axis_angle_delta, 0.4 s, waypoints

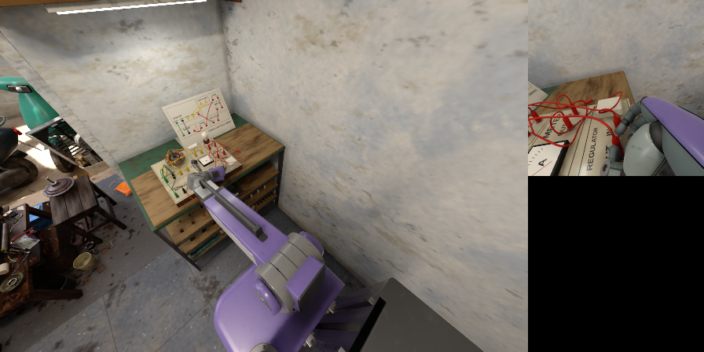R 697 -137 929, 71 -24 -66, -35 -94 -4, 4, tips 17 31 104, 18 65 105, 7 36 87, -9 31 78, -18 32 70. Base. Head -42 50. Camera 14 119 1673, 48 -43 -76, -67 -74 0

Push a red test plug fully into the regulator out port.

position: 0.1 -0.1 0.2; rotation: -0.90 0.44 0.00 2.4; gripper: 0.3; thumb: 0.0 0.1 0.0; index: 0.0 -0.2 -0.1; middle: 0.0 0.0 0.0; ring: 0.0 0.0 0.0; little: 0.0 0.0 0.0
base: 0.0 0.0 0.0
